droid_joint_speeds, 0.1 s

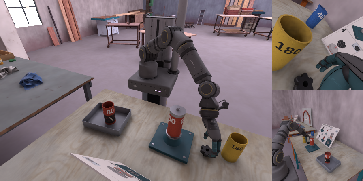R joints -50 49 -4 74 -30 27 51, 494 414 55, 0 -1 -100, 94 34 0, 68, tips 13 -1 105, 17 79 105, 4 80 105. Torso joints 518. Base. Camera 922 304 532, -77 -35 -54, -41 91 -1

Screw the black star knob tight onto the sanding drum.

[-0.01, 0.11, -0.03, 0.01, -0.03, -0.12, 0.03, 0.26, 0.000, 0.010, 0.000, 0.000, -0.012, 0.000, 0.000, -0.015, 0.000, 0.000, 0.000, 0.000, 0.00]
